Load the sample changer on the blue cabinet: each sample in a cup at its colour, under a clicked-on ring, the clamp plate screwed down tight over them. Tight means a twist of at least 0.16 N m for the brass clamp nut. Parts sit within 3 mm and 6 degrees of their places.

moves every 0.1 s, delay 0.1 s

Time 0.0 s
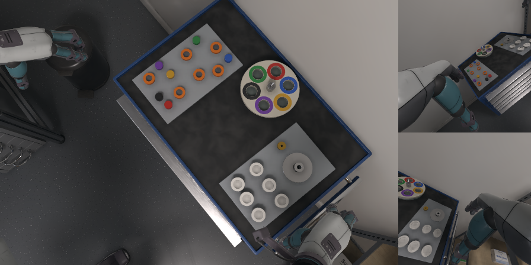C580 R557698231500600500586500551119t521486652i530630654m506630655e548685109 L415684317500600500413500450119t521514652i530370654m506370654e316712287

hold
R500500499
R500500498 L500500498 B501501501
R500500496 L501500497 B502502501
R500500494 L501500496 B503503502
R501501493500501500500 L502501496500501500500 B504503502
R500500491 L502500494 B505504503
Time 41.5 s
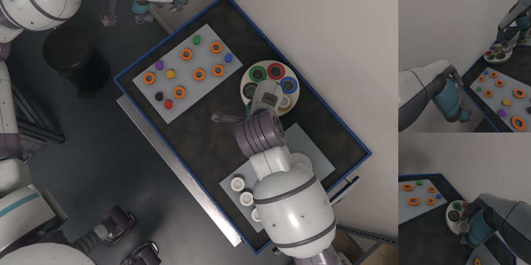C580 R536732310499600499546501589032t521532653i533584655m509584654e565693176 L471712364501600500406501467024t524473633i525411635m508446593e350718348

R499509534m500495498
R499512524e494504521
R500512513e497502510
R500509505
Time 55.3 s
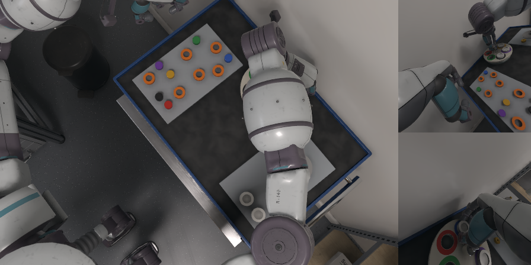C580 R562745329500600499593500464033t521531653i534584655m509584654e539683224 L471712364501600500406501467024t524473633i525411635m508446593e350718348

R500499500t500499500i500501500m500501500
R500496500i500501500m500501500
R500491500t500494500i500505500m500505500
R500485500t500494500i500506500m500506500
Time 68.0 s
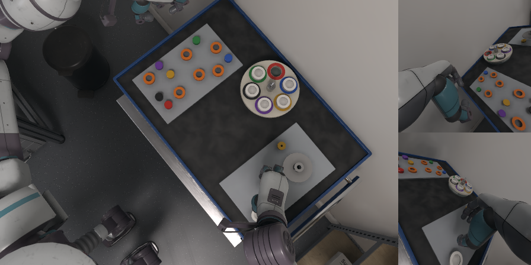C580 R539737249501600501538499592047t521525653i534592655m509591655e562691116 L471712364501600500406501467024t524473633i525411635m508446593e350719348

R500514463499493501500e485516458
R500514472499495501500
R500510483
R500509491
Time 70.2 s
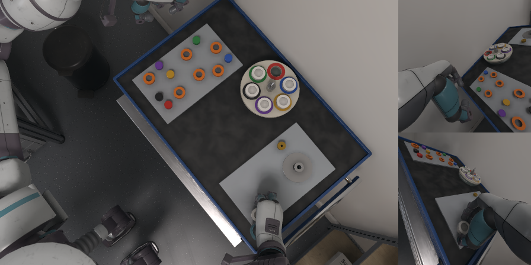C580 R539751234500600500529500596042t521527653i534589655m509589655e555703095 L471712364501600500406501467024t524473633i525411635m508446593e351719348

Rt500505500i500494500m500494500
Rt500502499i500498499m500499499
Rt501506499i499497499m500498499
Rt501511497i499495498m500496498
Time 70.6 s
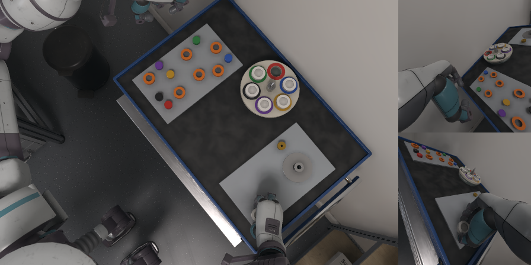C580 R539751234500600500529500596034t521530653i534584655m509585655e555703095 L471712364501600500406501467024t524473633i525411635m508446593e351719348

Rt501512497m500495498
R500497500i499493498m500494498
R500491500i499493499
R501480503
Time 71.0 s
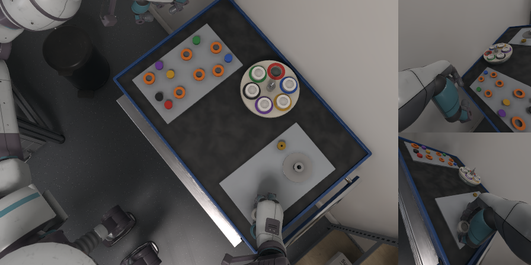C580 R539750234500600500529500596032t521532653i534584654m509584654e555703095 L471712364501600500406501467024t524473633i525411635m508446593e351719348

R501467507500499500500t501511498e502484508
R502460518500497500500
R504459531500496500500
R506465543500495500500
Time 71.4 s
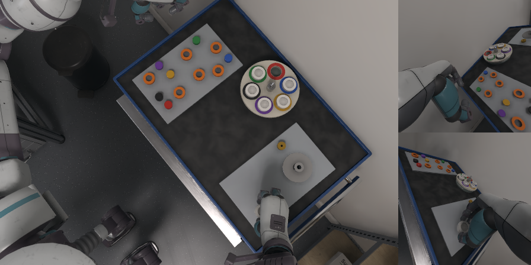C580 R539737238500600500526500596032t521532653i534584655m509584654e556698099 L471712363501600500406501467024t524473633i525411635m508446593e351719348

R508473551500495500500
R508479554500495500500e513479553
R508484556500494500500
R507487557501494500500
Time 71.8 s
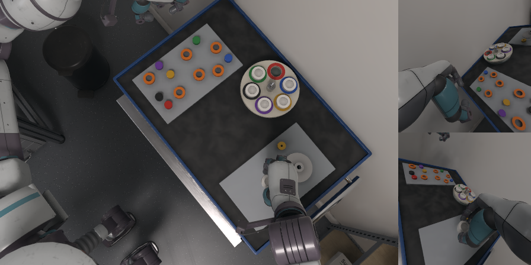C580 R542725259499600500519501598032t521532653i534584655m509584654e562689119 L471712364501600500406501467024t524473633i525411635m508446593e351719348

R508492557501494499500
R509494557501495499500e504492554
R509495558501494499500e502494553
R508496558501494499500e500497554
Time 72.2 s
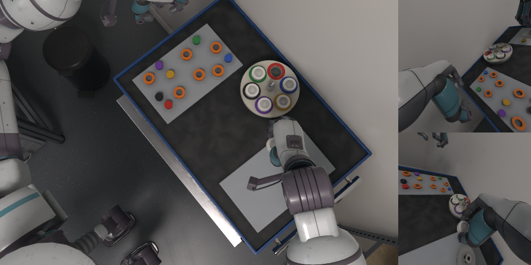C580 R546722283499600499511501599032t521532653i534584655m509584654e565685143 L471712364501600500406501467024t524473633i525411635m508446593e350718348

R508496558501494500500e498500554
R509498558501495499500e495500555
R509501558501495499500e493503555
R509505558501495499500e491507556
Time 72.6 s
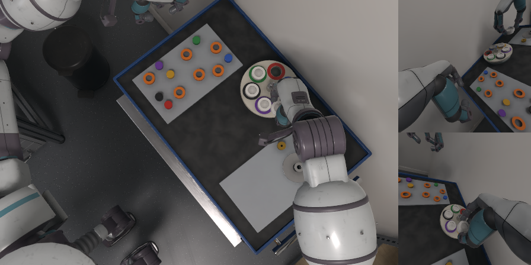C580 R549720307499600499502501600032t521532653i534584655m509584654e564684166 L471712364501600500406501467024t524473633i525411635m508446593e350718348

R509509558501494499500e488508555
R508517554501495499500
R507523548501496499500
R506528537501497499500
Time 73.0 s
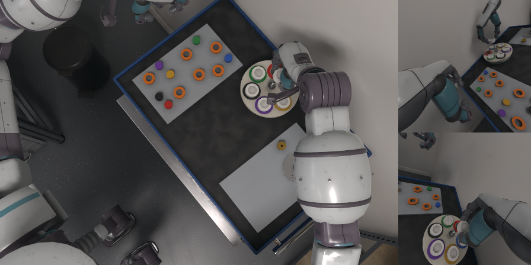C580 R552725330499600499494501600032t521532653i534584655m509584654e559687190 L471712364501600500406501467024t524473633i525411635m508446593e351719348

R505530523501497499500
R504527511e499513509
R502519504
R500511500
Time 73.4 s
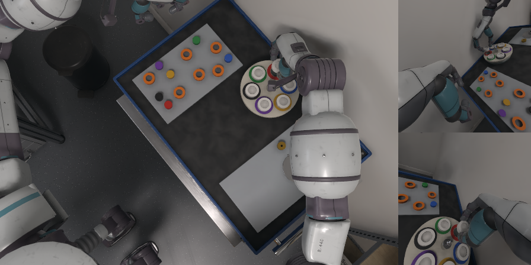C580 R553737339499600499491501600032t521532653i534584655m509584654e557695201 L471712364501600500406501467024t524473633i525411635m508446593e351719348

R500506499
R501503500
R501502500
R500502500
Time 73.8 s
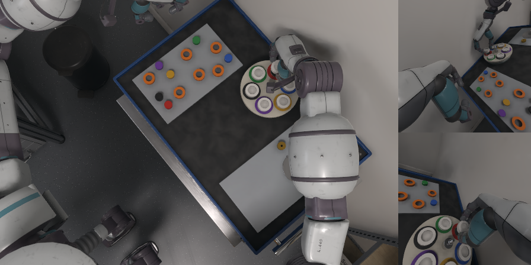C580 R553739340500600500491500600032t521532653i534584655m509584654e557696201 L471712364501600500406501467024t524473633i525411635m508446593e351719348

hold
hold
hold
R500503499501499495500
R500505498501499491500t500511497m500496499
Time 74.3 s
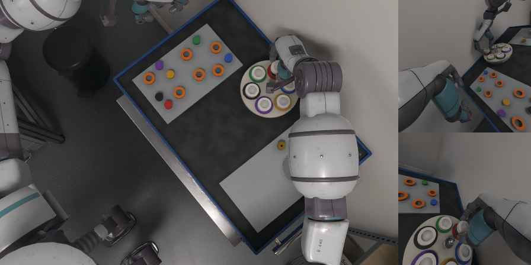C580 R553739339500600500491500600032t521532653i534584655m509584654e557696201 L471712364501600500406501467024t524473633i525411635m508446593e351719348

R498507498501500490500
R497507499501500493500
R498508500500500496500
R500505501
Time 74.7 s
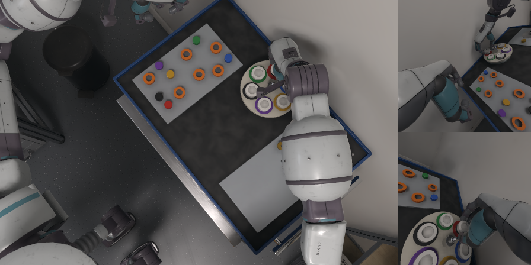C580 R553741339511599501490500600032t521532653i534584655m509584654e558694199 L471712364501600500406501467024t524473633i525411635m508446593e351719348

R499502501
R498501500
R498500499500500503500
R501500499500500506500
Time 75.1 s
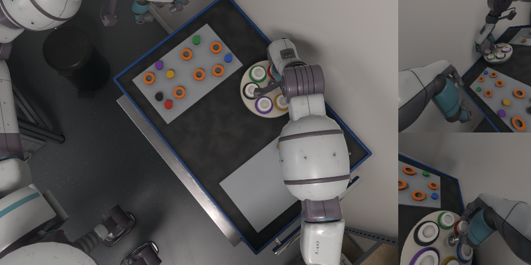C580 R553743339513599501490500600032t521532653i534584655m509584654e558694199 L471712364501600500406501467024t524473633i525411635m508446593e351719348

R504501500499500509500
R505502501499500510500e500508504
R504503501499500507500
R502503500
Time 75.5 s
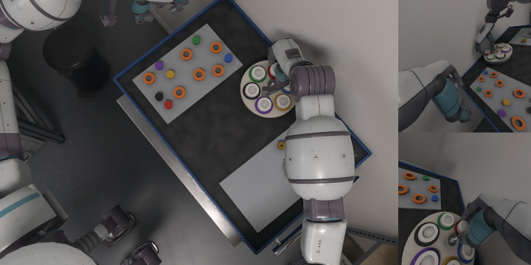C580 R553744339502600500490500600031t520532652i534584655m509585654e558698200 L471712364501600500406501467024t524473633i525411635m508446593e351719348

R500503499
R500502500
hold
hold
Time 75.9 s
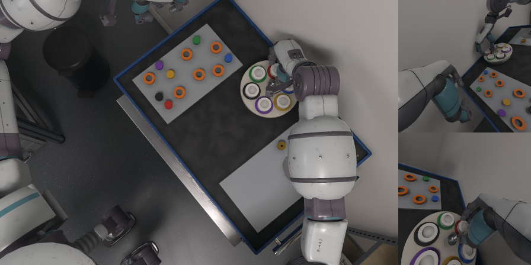C580 R553745339500600500490500600031t520532652i534584655m509585654e558699200 L471712364501600500406501467024t524473633i525411635m508446593e350718348

R500501500500501500500t501508499i500495499m500496499 L499505497500501500500t500499500i500502500
R500501500500502500500t500503500i500498500m500499500 L497511492500502500500
R500500500t500499500i500501500m500501500 L494520484500504500500t501495499i501506498m500500498
L492528477500506500500t500498500i500501500m501500500
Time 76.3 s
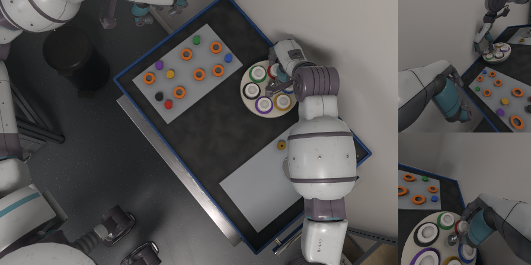C580 R554745339499600500491500600032t520532653i534584655m509584654e558698200 L471713363501600500405501468023t524472633i525412635m508446593e349719348

R500498500i499501500m500501500 L491538472500508501500t500497499i500503499m500500499
R500496500t500499500i500501500m500501500 L490543470499510501500t500501501i500499501m500500501
R500492500t500497500i500503500m500503500 L492546476499510500500t500500501
R500487499t501494500i500508500m500505500 L494546484499509500500t500501501
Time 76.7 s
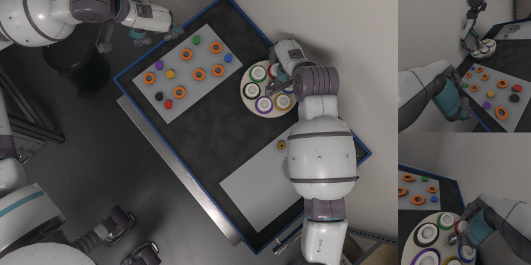C580 R554744339500600500492500600035t520530653i534585655m509586655e558698200 L467728351500600501402500479018t524469632i526416634m508446592e339722344

R502477494500502500500i500506500 L497541491499507500500
R505470487500503500500i500503500e502482486 L499533496499505500500
R510469473500504500500e507482473 L500522498500503500500
R514472460500505500500e511484462 L500513499
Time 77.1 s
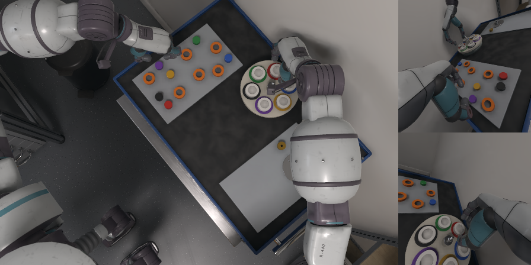C580 R554736337500600500494500600046t521525653i534592655m509591655e558694197 L465745347500600500401500489019t524470633i526415635m508446593e331723341

R517479452500505500500e513489453 L500507499
R518484450500506501500e512491451 L500504500
R518490449499506501500e510493451 L500502500
R518491449499506500500e508494451
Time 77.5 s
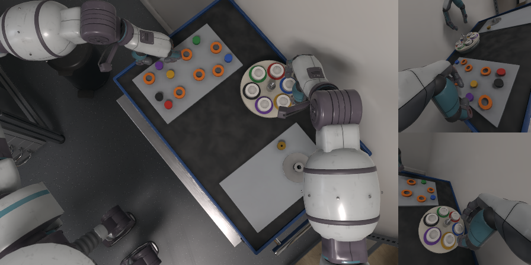C580 R561726319500600501502499600046t521525653i534592655m509591655e563688179 L465749346500600500400500490019t524470633i526415635m508446593e330723340

R518494449499507500500e507499451
R519492449500507501500e505500451
R519494448499507501500e503501452
R519496448499506500500e501502452
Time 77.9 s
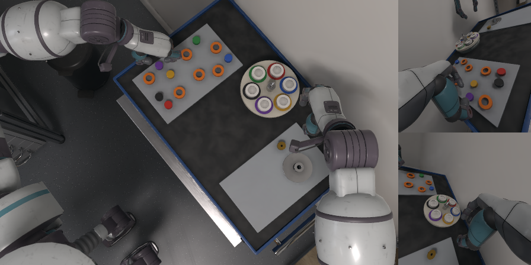C580 R568723298500600501512499599046t521525653i534592655m509591655e566687158 L465749346500600500400500490019t524470633i526415635m508446593e330723340

R518495449499506500500e498500451
R518496449499506500500e497503454
R517495451499505501500e496505457
R516497455499505501500e495505461
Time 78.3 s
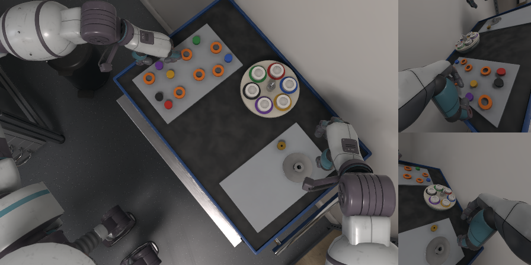C580 R575721279500600501520499598046t521525653i534592655m509591655e566688138 L465750346500600500400500490019t524470633i526415635m508446593e330724340

R514499463499504500500e495505468
R510500472e495503474
R507502482500501500500e497504484 L500500501
R504503489e498503490
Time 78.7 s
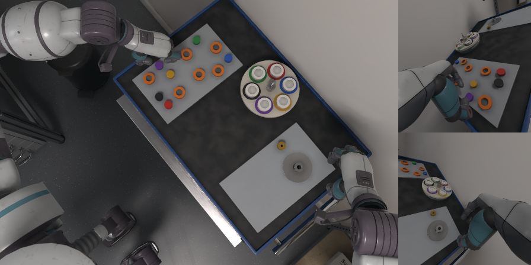C580 R582720260501600501526499597046t521525653i534592655m509591655e564690123 L465749346500600500400500490019t524470633i526415635m508446593e330723340

R502504495
R501502499
hold
hold
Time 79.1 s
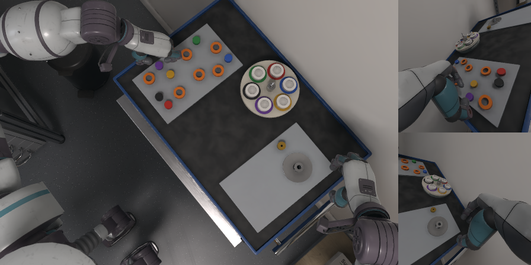C580 R583721257500600501526499596046t521525653i534592655m509591655e563691120 L465749346500600500400500490019t524470633i526415635m508446593e330724340

hold
L500504499
L500509499
L500513499
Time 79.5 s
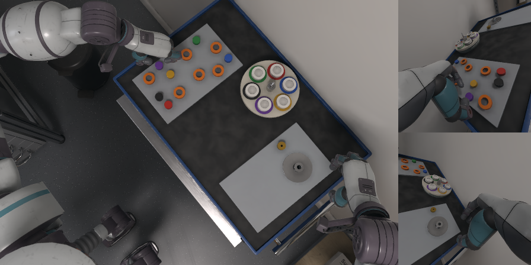C580 R583721257500600501526499596046t521525653i534592655m509591655e563691121 L465750346500600500400500490019t524470633i526415635m508446593e330724340

L500514500
L499513500
L500511500
L500509500499500500500
